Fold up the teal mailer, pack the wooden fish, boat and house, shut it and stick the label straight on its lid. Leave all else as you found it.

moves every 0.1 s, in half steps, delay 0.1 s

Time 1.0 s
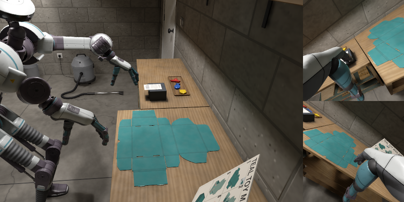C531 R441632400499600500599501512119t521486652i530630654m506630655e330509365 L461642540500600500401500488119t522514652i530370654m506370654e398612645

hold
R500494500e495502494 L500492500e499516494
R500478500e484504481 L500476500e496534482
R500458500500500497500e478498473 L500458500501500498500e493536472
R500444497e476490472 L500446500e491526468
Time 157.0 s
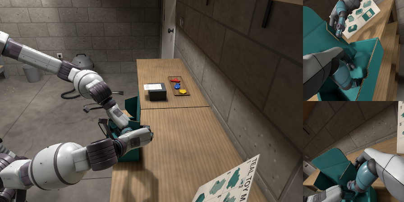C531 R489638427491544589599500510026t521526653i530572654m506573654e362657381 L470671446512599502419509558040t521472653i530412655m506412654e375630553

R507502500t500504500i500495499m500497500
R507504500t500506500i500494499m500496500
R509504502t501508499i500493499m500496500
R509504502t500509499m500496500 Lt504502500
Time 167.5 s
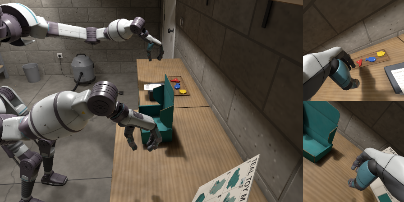C531 R495634400501600498598500519035t522530653i530586654m505585654e365622403 L509626607500600499407499463045t521475654i530409655m506409655e390601659

B505532483
B504529484
B504527485
B504524487
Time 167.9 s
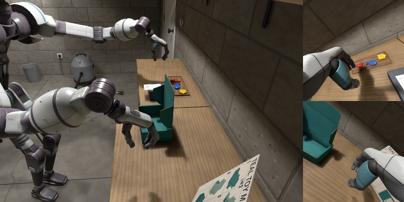C531 R492634403501600498599500514035t522530653i530586654m505585654e362622414 L518626608499600499405499469045t521475654i530409655m506409655e403601668

B504521489
B503518491
B502515492
B501511494
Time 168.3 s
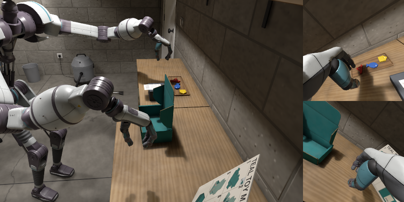C531 R491634404501600498599500511035t522530653i530586654m505585654e361622419 L523626609499600499404499472045t521475654i530409655m506409655e409601672

B501507496
L498498499
hold
hold
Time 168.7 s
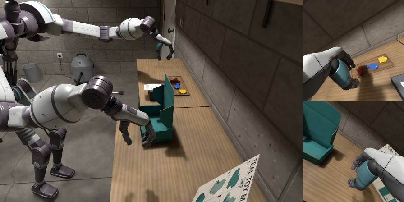C531 R490634405501600498600500510035t522530653i530586654m505585654e361622420 L524626610500600499404499473045t521475654i530409655m506409655e411601673

hold
hold
L503502500500502500500t500499500i500501500m500501500
L520514497500516500500t500502500i500497500m500497500
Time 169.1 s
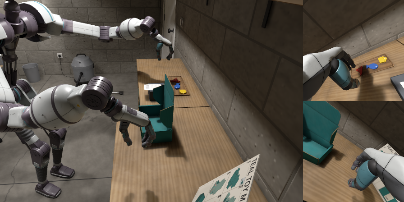C531 R490634405501600498600500510035t522530653i530586654m505585654e361622420 L524626609500600499404499473045t521475654i530409655m506409655e411601673

L539526492500530500500t500503500i500496500m500496500
L549534492500538500500
L550534490500538500500
L548534489500538497500
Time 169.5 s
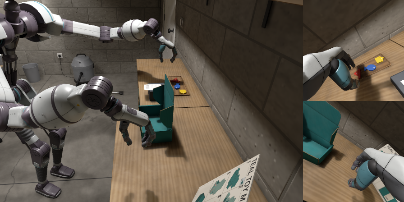C531 R490634405501600498600500510035t522530653i530586654m505585654e361622420 L532631608499600500400499494051t521478654i530406655m506406655e413602670

L548534489500540497500
L550534490500540497500
L550534490498538499500
L550534490498538499500
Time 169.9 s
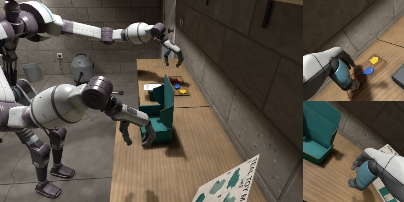C531 R490634405501600498600500510035t522530653i530586654m505585654e361622420 L542638606499600500402499522052t521478654i530405655m506405655e417603663

L547532491500538497500
L533522493500526497500
L518512496500514497500
L506504499
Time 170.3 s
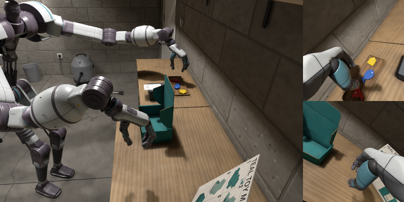C531 R490634405501600498600500510035t522530653i530586654m505585654e361622420 L550644604499600500409499542052t521478654i530405655m506405655e421603655

L500502500500502500500
hold
hold
hold
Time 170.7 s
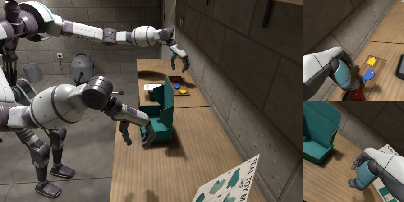C531 R490634405501600498600500510035t522530653i530586654m505585654e361622420 L550644604500600500410500545052t521478654i530405655m506405655e422602654

hold
L498530486500496500500t500499500i500502500m500502500
L497562470500492500500e496522492
L496584462500490500500e495532486
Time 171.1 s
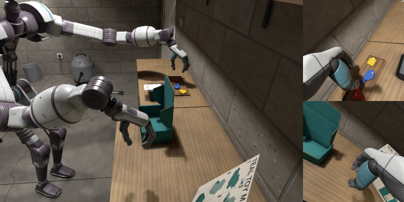C531 R490634405501600498600500510035t522530653i530586654m505585654e361622420 L550648602500600500410500543051t521477654i530406655m506406655e422605653

L498576466501490498500
L498566473500492500500
L497556480
L497544490
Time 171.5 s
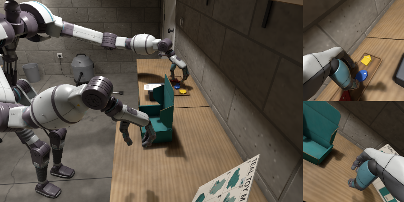C531 R490634405501600498600500510035t522530653i530586654m505585654e361622420 L550662596499600500407499537049t521477654i530407655m506407655e421610650

L500536497
L500532500
L500532500
L500520500
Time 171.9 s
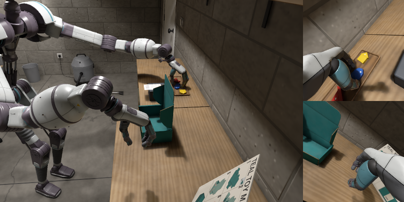C531 R490634405501600498600500510035t522530653i530586654m505585654e361622420 L549671595499600500407500537048t521476654i530407655m506407655e420614648

Lt501501500
hold
hold
L498504499500498500500t501496500i500504500m500504500
Lt501495500i500506500m500505500
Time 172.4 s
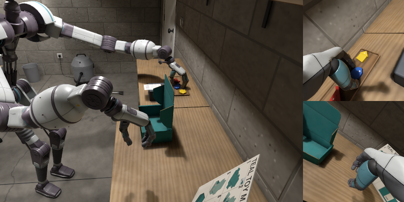C531 R490634405501600498600500510035t522530653i530586654m505585654e361622420 L550672595500600500407500537047t520475653i530407655m506408655e420614648

Lt501495500m500505500
L500504500t501495500i500506500m500505500
Lt501500500i500501500m500505500
Lm500505500
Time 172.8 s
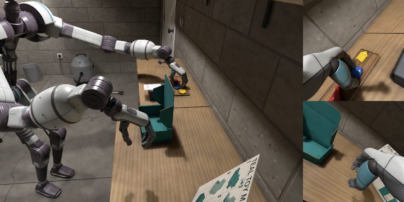C531 R490634405501600498600500510035t522530653i530586654m505585654e361622420 L549672595500600500407500536039t521472654i530412655m506414655e420614648

Lm500505500
Lm500505500
Lt501497499i500503499m500501499
Lt501492499i500506499m500501499
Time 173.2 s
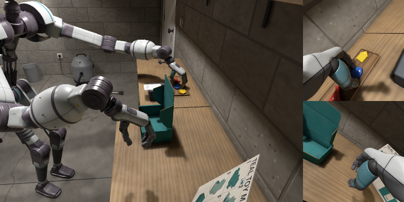C531 R490634405501600498600500510035t522530653i530586654m505585654e361622420 L549672595500600500407500536037t521473654i530412655m506419655e420614648

Lt501487498i500508499m500502499
Lt501486498i500508499m500503499
L500498500t501486497i500509498
L500486500m500504498
L500468500
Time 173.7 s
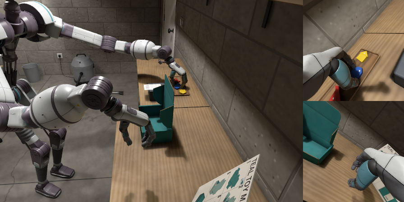C531 R490634405501600498600500510035t522530653i530586654m505585654e361622420 L549672595500600500407500536035t521471653i530413655m506419654e420614648

L500450500
L500438500
L498424499e506468515
L500434500e508468513
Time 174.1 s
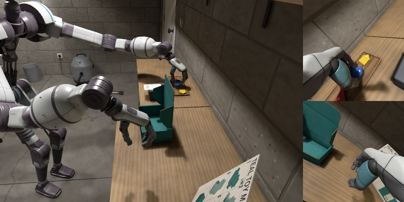C531 R490634405501600498600500510035t522530653i530586654m505585654e361622420 L549663595500600500407500536034t521471653i530413655m506419654e421611650

L499464502e502482507
L500494500
hold
hold
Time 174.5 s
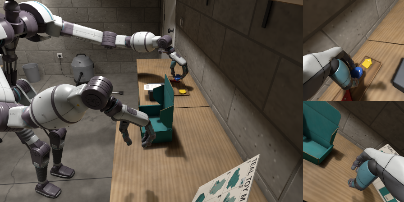C531 R490634405501600498600500510035t522530653i530586654m505585654e361622420 L549654595500600500407500536034t521471653i530413655m506419654e421607651

hold
L477468475500498497500
L452438451499494494500
L441420438499494494500
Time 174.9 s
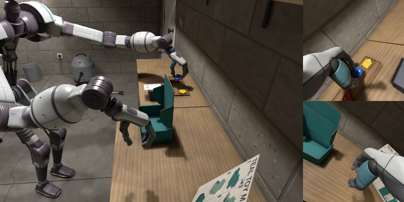C531 R490634405500600498600500510035t522530653i530586654m505585654e361622420 L547650591501600499406501535034t521471653i530413655m506419654e420607654

L439426439499492494500
L436446432498492496500
L430470427498492496500
L426490422498492496500e492514504
